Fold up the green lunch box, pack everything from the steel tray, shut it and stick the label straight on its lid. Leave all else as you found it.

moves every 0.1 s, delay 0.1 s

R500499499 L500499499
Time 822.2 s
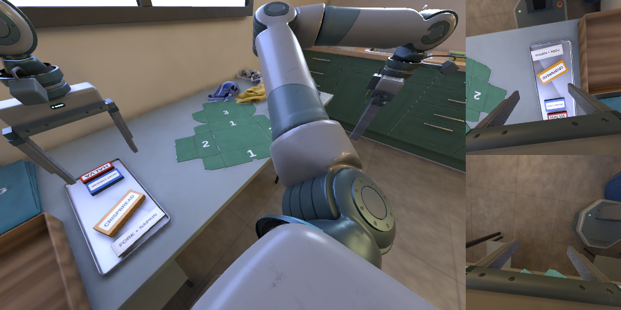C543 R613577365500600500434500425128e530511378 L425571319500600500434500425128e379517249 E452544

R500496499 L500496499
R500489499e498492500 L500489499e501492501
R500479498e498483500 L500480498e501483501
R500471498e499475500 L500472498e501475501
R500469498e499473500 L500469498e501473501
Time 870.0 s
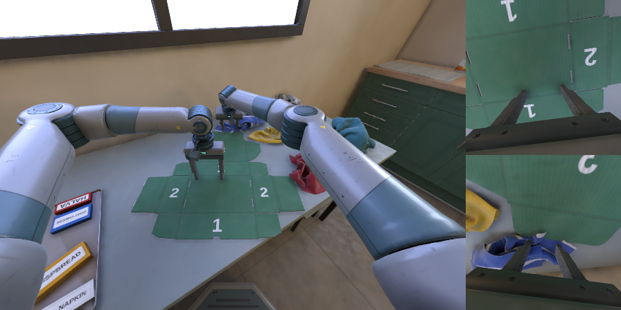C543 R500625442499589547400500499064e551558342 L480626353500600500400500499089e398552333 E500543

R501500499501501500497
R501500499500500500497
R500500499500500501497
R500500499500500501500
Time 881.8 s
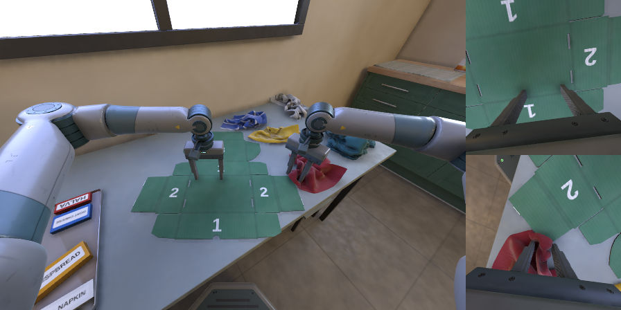C543 R567624354500600500430500571045e640553311 L479626353500600500400500499089e398551333 E500543

R500499499500500500497
hold
R500500499500500500497
hold
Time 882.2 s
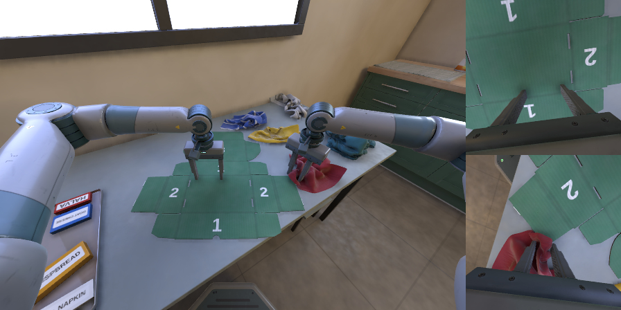C543 R567624354500600500430500571039e640553311 L479626353500600500400500499089e398551333 E500543

R500500500500500500497
hold
R500499500500500500497
hold
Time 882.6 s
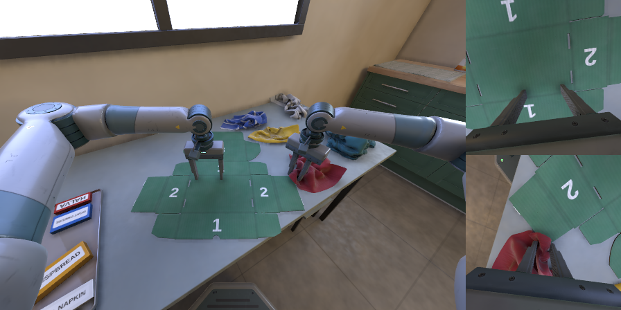C543 R567624354500600500430500571033e640553311 L479626353500600500400500499089e398551333 E500543

R499499499500500500497
hold
R499500499500500500497
hold
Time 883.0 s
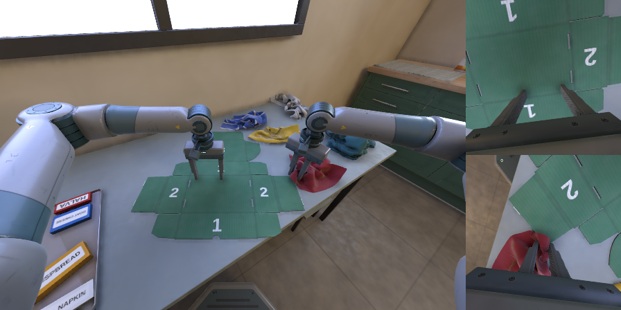C543 R567624354500600500430500572027e640553311 L479626353500600500400500499089e398551333 E500543

R500500499500500500497
hold
R500500499500500500497
hold
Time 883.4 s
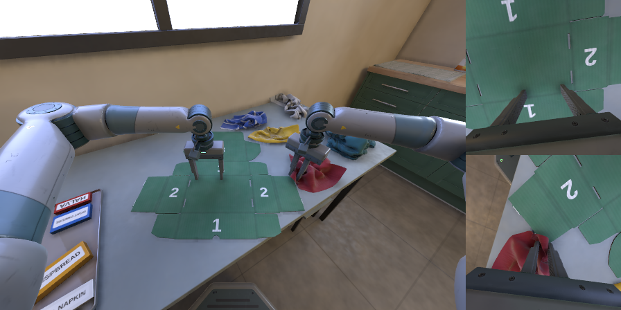C543 R567624354500600500430500572022e640553311 L480626353500600500400500499089e398551333 E500543

R500500499500500500497
hold
R500500499500500500497
hold
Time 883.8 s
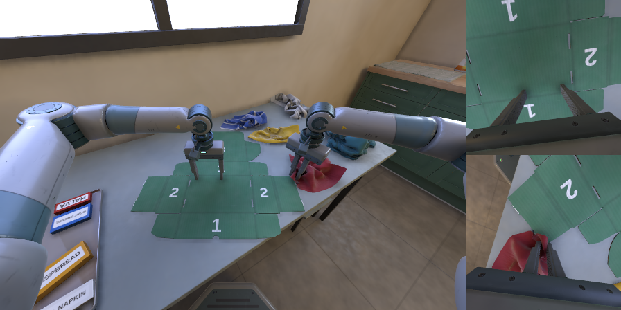C543 R567624354500600501430499572017e641553311 L480626353500600500400500500089e398551333 E500543

R500500499499500499497
hold
R500500500500500500497
R500500500500500500500
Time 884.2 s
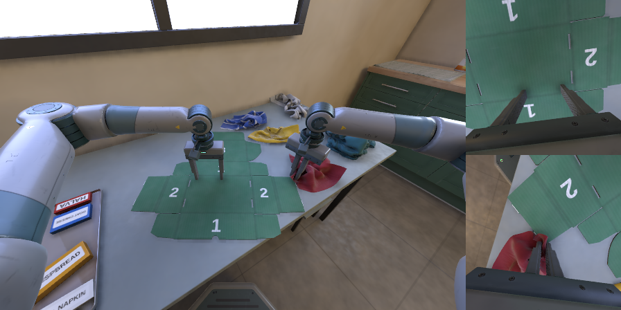C543 R567624354500600500430500572012e640553311 L480626353500600500400500500089e398551333 E500543

R500500499500500500497
hold
hold
hold
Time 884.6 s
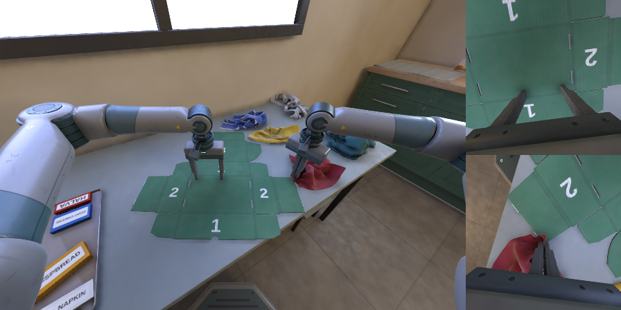C543 R567624354500600500430500572003e640553311 L480626353500600500400500500089e398551333 E500543

R503497501500500500497
R507494504
R514493507
R520494510500500500506
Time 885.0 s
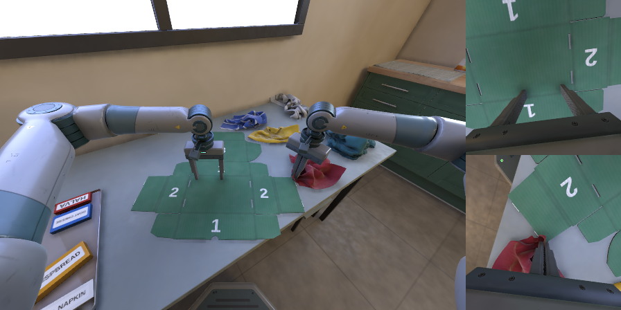C543 R568623354500600500430500572002e641553311 L480626353500600500400500500089e398551333 E500543

R523498509
R523501508
R516502504
hold
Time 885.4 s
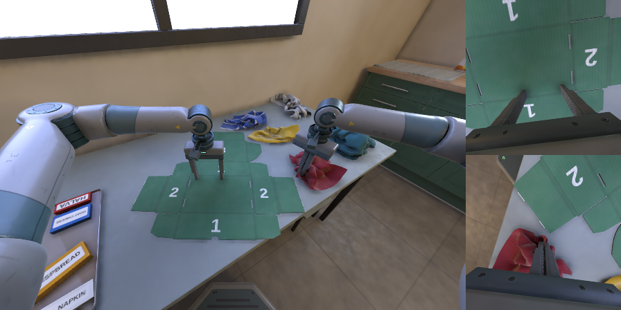C543 R575622357500600500430500572002e644553307 L480626353500600500400500500089e398551333 E500543

hold
R500500500
hold
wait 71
R500499499500500500522 L499499499
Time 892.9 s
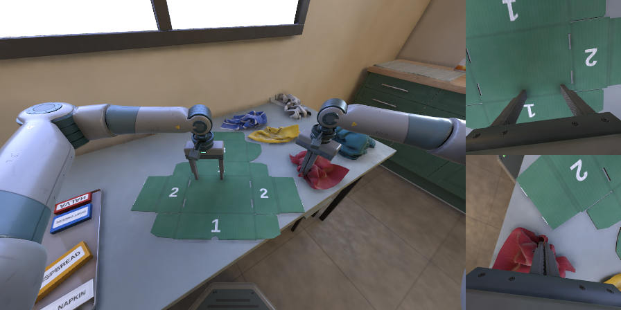C543 R577623358500600500430500572002e645553306 L480626353500600500400500500089e398551333 E500543

R499495499500500500521 L497489500500499500492
R496473496 L490466501500500500500
R492450493500498500497e495474504 L479444504500501500500
R486446494500486499500 L459441508500502501492
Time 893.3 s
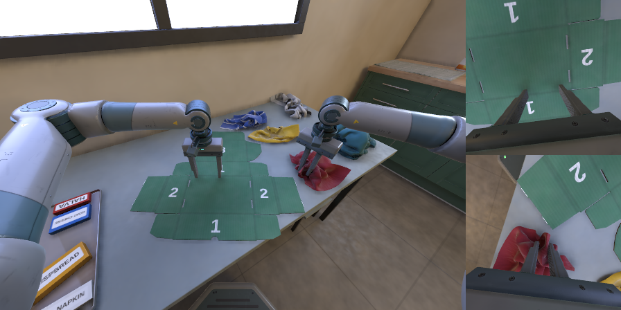C543 R576619357499600500430500572020e645552305 L478620353500600500400500500081e396549332 E500543

R480458498500473498497 L442451512500501502500
R474474504499461498500 L428466516500500503492e456483470
R470482508499456498497 L427474517500499503500e458486469
R469485509499454498500 L446484512500499502492e472491478
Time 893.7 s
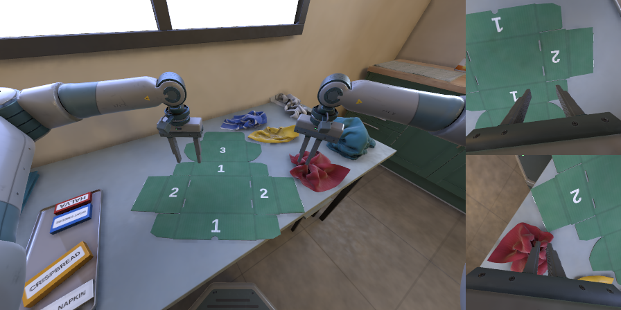C543 R570605357501600500411501546014e641544310 L459604358498600500400498501065e385540325 E500543

R470486508499456498494 L472491505e486497489
R479491505500469499500 L491497501500500501492
R489495503500484499497
L501499499500500501492
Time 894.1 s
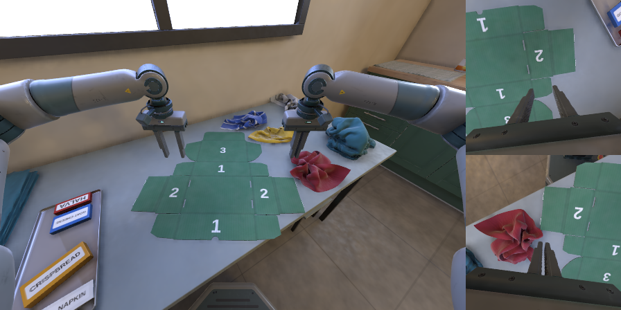C543 R561601360503600500400503502000e633542317 L449601360497600500400497500049e377538318 E500543

R500499499500499500500 L501499499
L500499499500500500492
hold
L500500499500500500492
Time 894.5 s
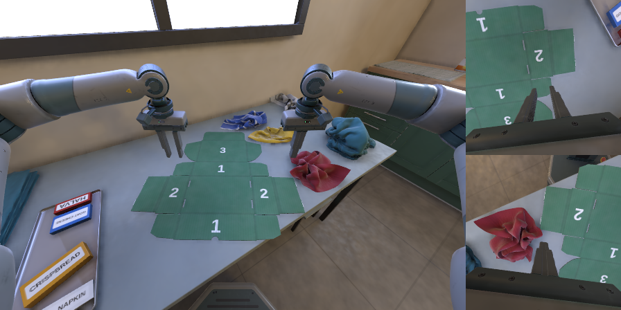C543 R561601360503600500400503500000e632542318 L449601360496600500400496500033e377538319 E500543

hold
L500499499501500500492
L500499499
L500499499500500500492
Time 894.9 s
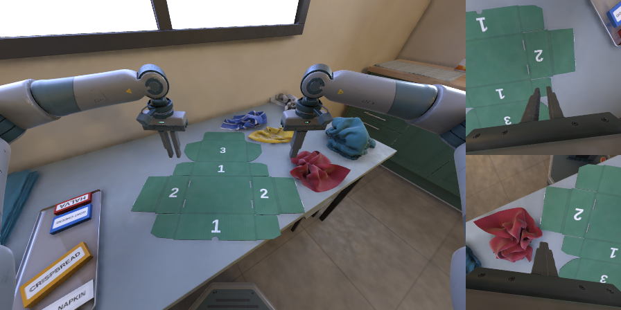C543 R561601360503600500400503500000e632542318 L449601360496600500400496500017e377538319 E500543

hold
L500499499500500500496
B497501500
L500499499 B488504500
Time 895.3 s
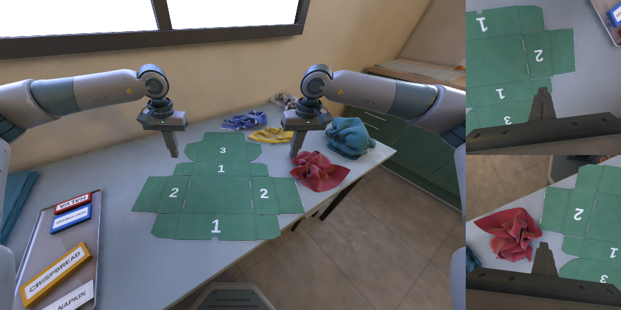C543 R561601360503600500400503500000e632542318 L449601360496600500400496500000e377538319 E500543

B474507499
B460511499
B450514499
B443517499
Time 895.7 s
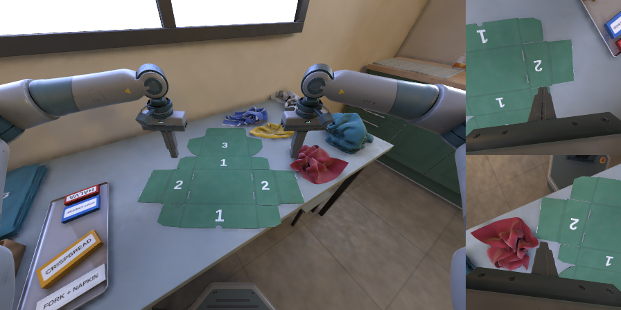C543 R561601359503600500400503500000e633541319 L449601359496600500400496500000e378538320 E500543

B440517499
B440517499
B444516499
B451514499
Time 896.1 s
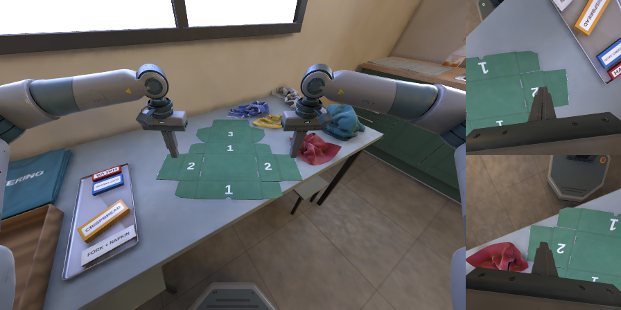C543 R561601360503600500400503500000e633542321 L449601360497600500400497500000e378538322 E500543

B461511499
B473508499
B487504500
hold
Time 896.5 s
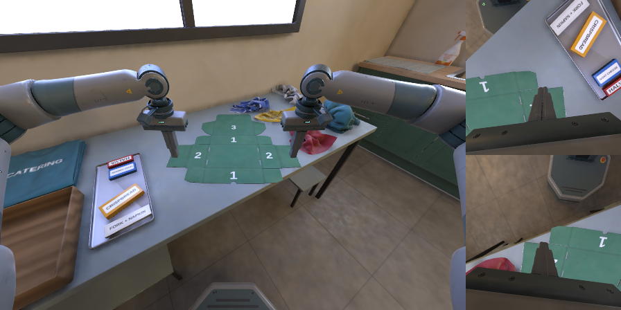C543 R561601361503600500400503500000e632542319 L449601361497600501400497500000e378539320 E500543

hold
hold
hold
hold
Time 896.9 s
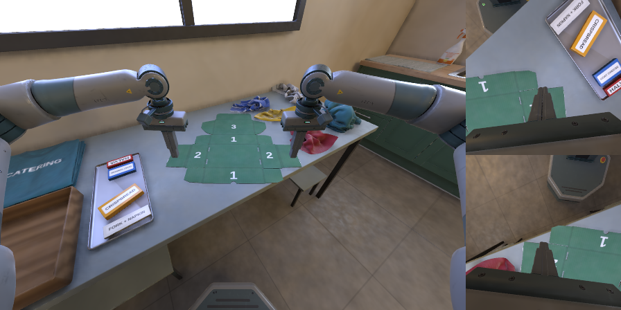C543 R561602360503600500400503500000e632542317 L449602360496600500400496500000e377538318 E500543

hold
hold
hold
hold
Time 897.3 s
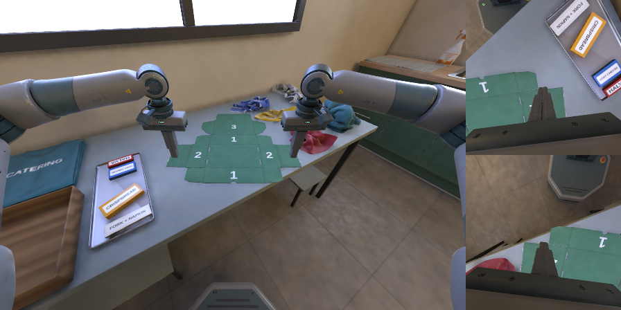C543 R561601360503600500400503500000e632542318 L449601360496600500400496500000e377538319 E500543

hold
R500520499 L500520499
R500541501 L500541500
R499559501 L500559500
R498561501500500499500 L502561500
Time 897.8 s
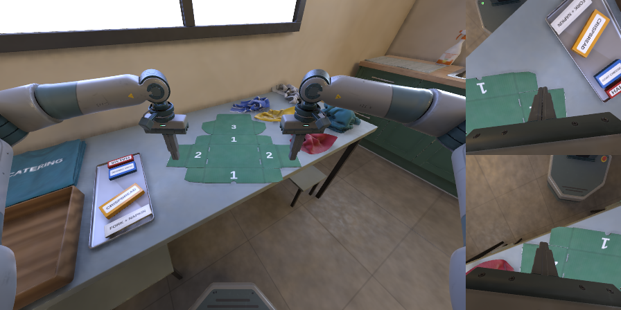C543 R561604360503600500400503500000e632545318 L449604361497600500400497500000e377542319 E500543

R497550500 L502550499500500501500
R497536499 L503536498
R498519499 L502519498
L501508499e503501502
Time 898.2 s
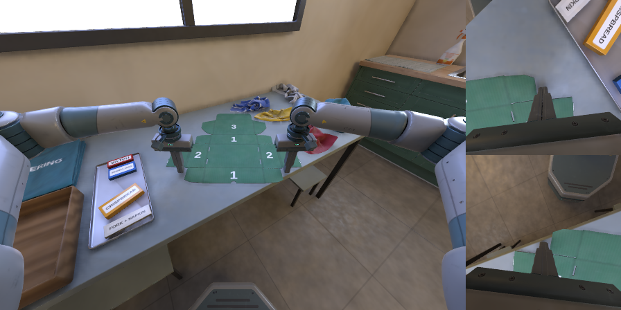C543 R560625361504600499400504500000e631554319 L450625360496600500400496500000e378551320 E500543

R499502499e499499501 Le501499501
hold
hold
hold
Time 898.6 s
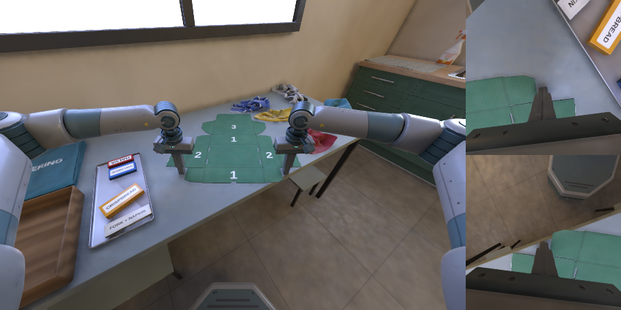C543 R560627361504600500400504500000e631555320 L450627361495600500400495500000e378551321 E500543

R494502499 L506502499
R489501499 L511502499
R487501499 L512501499
R491499500 L509499499500500499500
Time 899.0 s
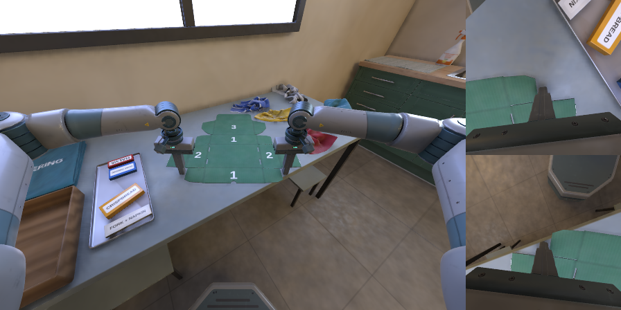C543 R559627361505600500400505500000e630555320 L450627361495600500400495500000e379552322 E500543

R495494499500500502500 L506495499500500498500
R495488499500499505500 L506488499500500495500
R492480499500499512500 L508480499500500488500
R488473499501500518500 L511473499500500481500
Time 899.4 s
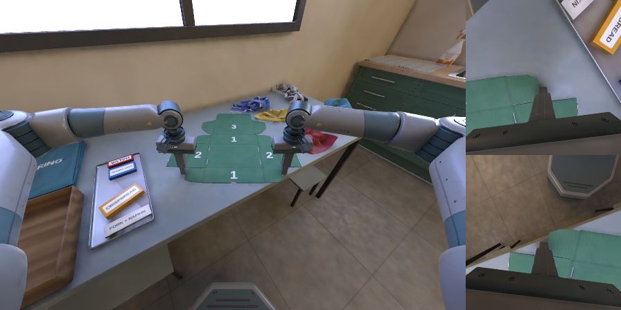C543 R558626361505600500400505501000e630554320 L452626361495600500400495500000e380551322 E500543

R483470498501500522500 L517470499501500477500
R477470499501500523500 L523470499501500477500
R469473499500499523500 L531474499500501477500
R463479499500499523500 L537479499500501478500
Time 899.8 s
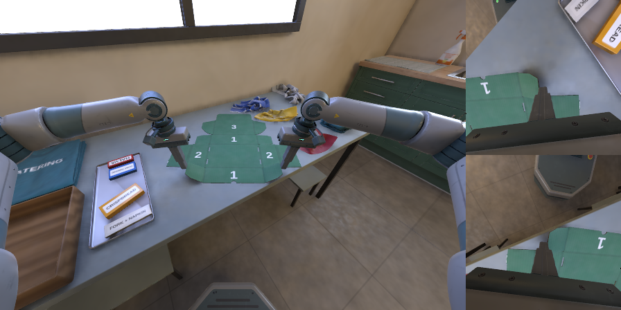C543 R555617361484599501401484501000e637554315 L455617361517599500401517499000e372551316 E500543

R457489499500500521500 L543489499500501480500e500512500
R455495499500500518500 L545495500500500482500
R451506498500500513500e486515512 L550506498500500486500
R450516499500500509500 L550517498500500490500
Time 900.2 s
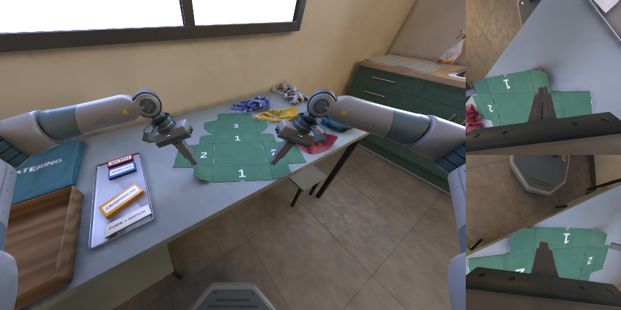C543 R541612361461592500408461500000e638558313 L469612361539592500408539500000e371554314 E500543

R456524500500500505500 L544524499
R465527499500500503500 L534526499
R476523499 L524523499
R483518498 L517518499
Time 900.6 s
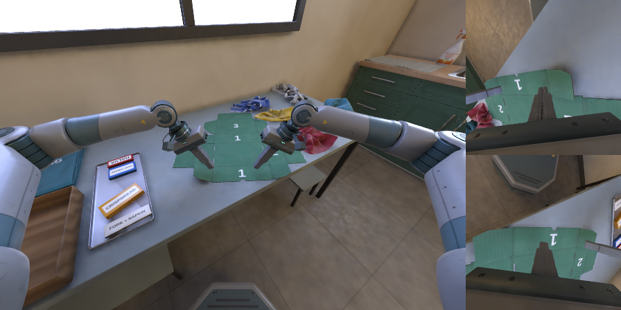C543 R526619361454589500411454500000e631563319 L484619361547589499411547500000e378561320 E500543

R491510499 L510510499
R496502499501500499500 L504502499
R503483500501500494500 L496483499500499506500
R510464499500500488500 L489464499500500512500e512464511
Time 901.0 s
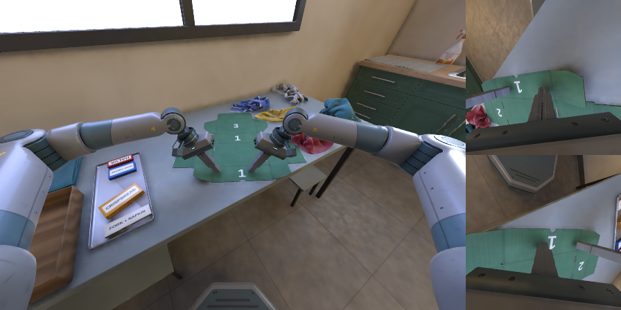C543 R521623361453588500412453500000e628566321 L488623361547588500412547500000e381564322 E500543

R520452499500500483500 L480451499501500518500
R527452498500500480500e486451512 L474452499500500520500e511466508
R522466498500500485500 L478466499500500515500e511465506
R512481499500500491500 L488482499e508478504
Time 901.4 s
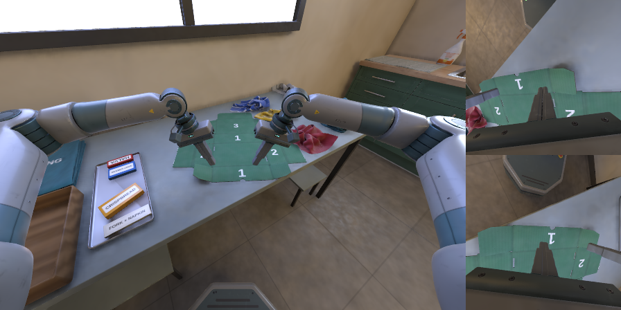C543 R527610361468595500405468500000e624554324 L483610361531595500405531500000e384550325 E500543

Le504487502
L499499499500500501500
hold
hold
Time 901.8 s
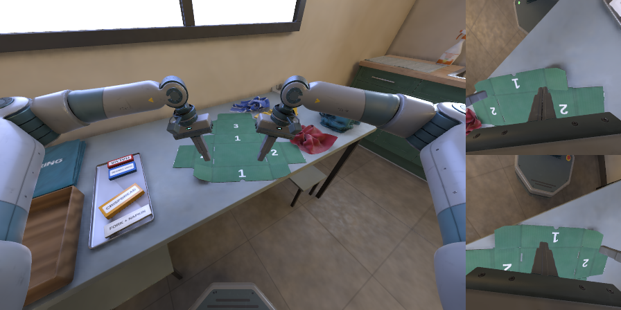C543 R530606361476597500403476500000e623548325 L480606361524597500403524500000e386546326 E500543

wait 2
R500499498
hold
L500499498
hold
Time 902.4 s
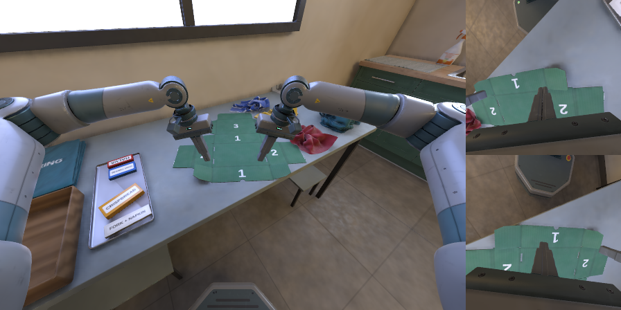C543 R530606360476597500403476500000e623548325 L480606361524597500403524500000e386546326 E500543

hold
hold
R521502502500499501500 L522511500500498500500
R542504504500498503500 L543524500500496500500
R560507506500497504500 L555540500500495500500
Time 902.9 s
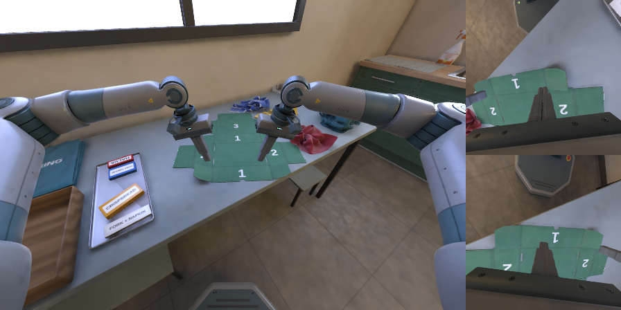C543 R531606361476597500403476500000e624549324 L481607361525597500403525499000e387546326 E500543

R565508506500497504500 L550548499
R564508506500497504500 L532547499500497500500
R561510506500497503500 L514540498e514523506
R553521505500498504500 L503525499e505512502
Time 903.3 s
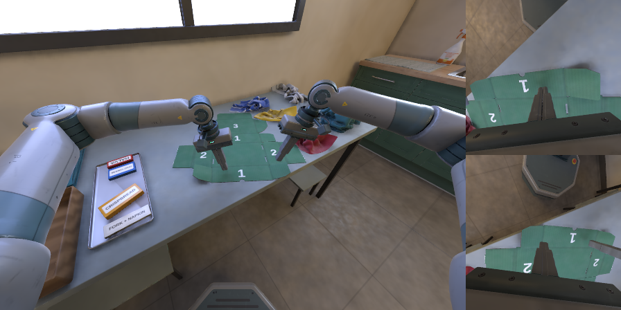C543 R551609363471596499404471496000e638553313 L497622361524597501403524495000e400554334 E500543

R542534503500499505500e522518474 L500512499e500505500
R523542502500500506500 Le500505500
R507541501500500505500
R497528500500500503500
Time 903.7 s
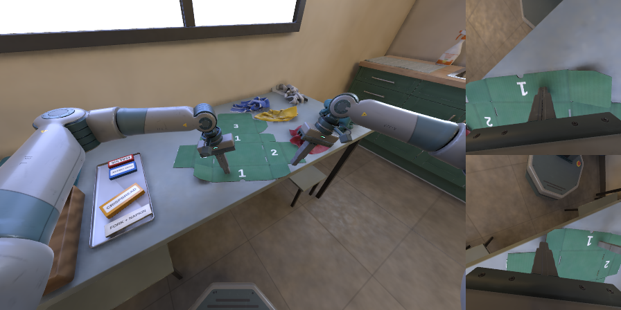C543 R566617365466594498406466495000e647559303 L498626362524597502403524494000e401556335 E500543

hold
hold
hold
hold
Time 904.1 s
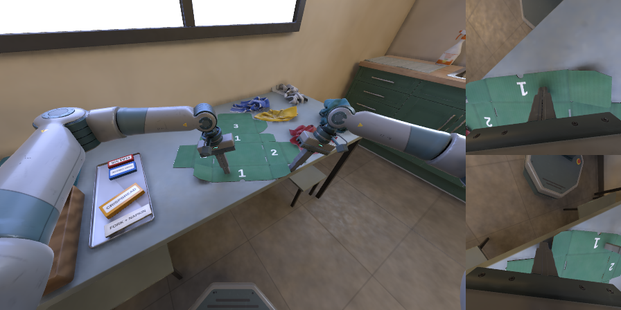C543 R567626365463593498407463495000e648562302 L498626362524597502403524494000e401555335 E500543

hold
hold
R499499501
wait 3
R495498500
